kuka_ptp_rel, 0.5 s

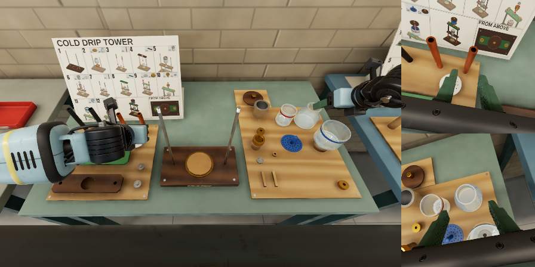R joints 111 68 -100 99 -115 50 -138, 588 -417 138, 53 1 -85, 0 -100 -1, 70. L joints 88 49 -91 121 18 -73 85, 532 203 94, 71 1 -70, 0 -100 -1, 37. Torso joints 421. Base. Head 0 55. Camera 178 0 570, 57 0 -82, 0 -100 0

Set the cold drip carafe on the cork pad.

R: PTP_REL {A1 -0.36, A2 -3.58, A3 -2.61, A4 -4.95, A5 0.32, A6 -3.25, A7 -0.11}
L: PTP_REL {A1 -0.09, A2 -0.06, A3 -0.05, A4 -0.13, A5 -0.05, A6 0.08, A7 0.02}
